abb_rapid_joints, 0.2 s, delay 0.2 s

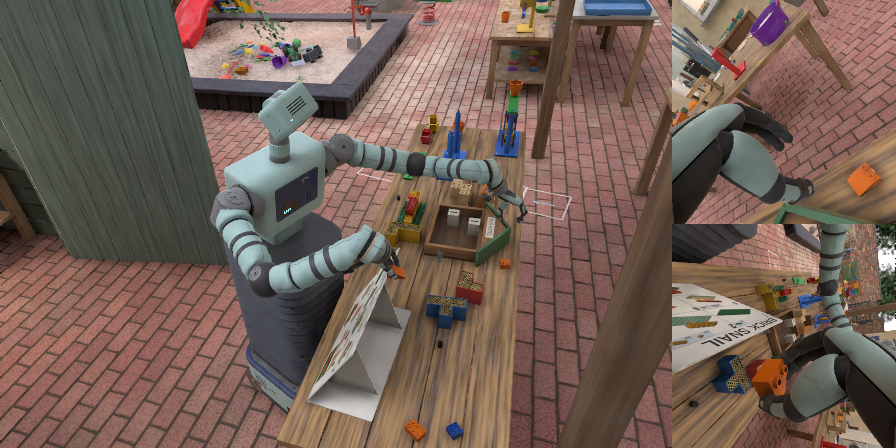R joints 81 41 -33 73 142 -112 -49, 567 -85 1081, 34 25 -91, -60 80 0, 27, tips 13 20 104, 20 60 105, 6 60 105. L joints 48 58 -13 74 64 -94 68, 619 495 934, 0 0 -100, -83 -55 0, 43, tips 12 -12 104, 20 -67 105, 6 -67 105. Torso joints 224. Base. Camera 1147 -844 1946, -58 56 -59, 73 68 -7
T_ROB_R: MoveAbsJ [80.9,40.8,-33.0,73.2,141.7,-112.0,-48.9], vmax, fine, tool0;
T_ROB_R: g_MoveTo 26.8;
T_ROB_R: Set_thumb [13.0,20.4,104.2];
T_ROB_R: Set_index [19.8,59.9,104.9];
T_ROB_R: Set_middle [5.5,59.5,105.2];
T_ROB_L: MoveAbsJ [47.9,57.6,-13.1,73.7,64.4,-94.1,67.6], vmax, fine, tool0;
T_ROB_L: g_MoveTo 42.6;
T_ROB_L: Set_thumb [12.5,-11.6,104.4];
T_ROB_L: Set_index [19.9,-66.6,105.1];
T_ROB_L: Set_middle [5.5,-67.0,104.7];
Set_torso [223.8];
Set_base [0.0,0.0,0.0];

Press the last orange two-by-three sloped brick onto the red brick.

T_ROB_R: MoveAbsJ [80.9,40.8,-33.0,73.1,141.7,-112.0,-49.0], vmax, fine, tool0;
T_ROB_R: g_MoveTo 11.6;
T_ROB_R: Set_thumb [14.0,34.7,101.2];
T_ROB_R: Set_index [19.5,52.9,104.2];
T_ROB_R: Set_middle [5.2,52.4,103.1];
T_ROB_L: MoveAbsJ [47.2,56.9,-13.5,73.1,63.1,-92.3,67.3], vmax, fine, tool0;
T_ROB_L: g_MoveTo 43.3;
T_ROB_L: Set_thumb [12.6,-11.4,104.4];
T_ROB_L: Set_index [19.9,-66.8,105.1];
T_ROB_L: Set_middle [5.5,-67.1,104.7];
Set_base [0.0,-0.2,0.0];
